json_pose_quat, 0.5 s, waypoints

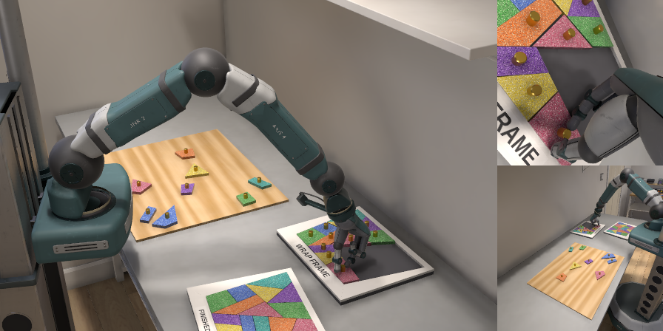R 645 -57 29, -18 -34 -92, 86 40 -32, 13, tips 19 14 126, 21 43 117, 5 40 64. Base. Camera 303 -1335 985, 8 88 -46, 99 -11 -4
{"arm": {"position": [0.645, -0.057, 0.029], "rotation": [0.014, 0.509, 0.838, -0.197], "gripper": 0.013, "thumb": [0.019, 0.014, 0.126], "index": [0.021, 0.043, 0.117], "middle": [0.005, 0.040, 0.064]}, "base": [0.000, 0.000, 0.000]}

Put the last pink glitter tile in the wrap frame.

{"arm": {"position": [0.640, -0.048, 0.050], "thumb": [0.018, 0.013, 0.126], "middle": [0.005, 0.039, 0.065]}}
